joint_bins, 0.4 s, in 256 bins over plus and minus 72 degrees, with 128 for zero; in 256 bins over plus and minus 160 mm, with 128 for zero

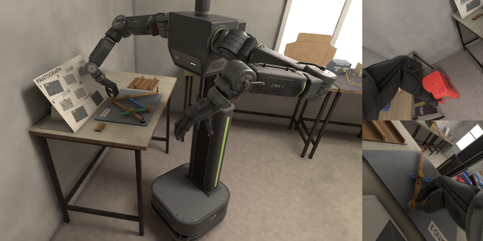R joints 70 76 -117 80 114 -77 -156, 276 -478 56, 0 0 -100, -86 51 0, 12, tips 12 27 105, 20 51 105, 5 51 104, -8 34 55, -18 33 50. L joints 131 104 -124 124 91 -63 -8, 398 372 314, 0 0 -100, -87 50 0, 81, tips 13 10 103, 18 -89 104, 3 -90 105, -11 -90 102, -24 -88 86. Torso joints 788. Base. Camera 804 774 699, -56 -64 -52, -77 63 6

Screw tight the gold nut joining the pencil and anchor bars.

121 145 126 134 175 164 166 38 128 128 128 128 128 128 128 128 128 128 128 128 128 128 128 128 128 128 128 128 128 128 255 128 128 128 128 128 128 128 128 128 128 128 128 128 128 128 128 128 128 128
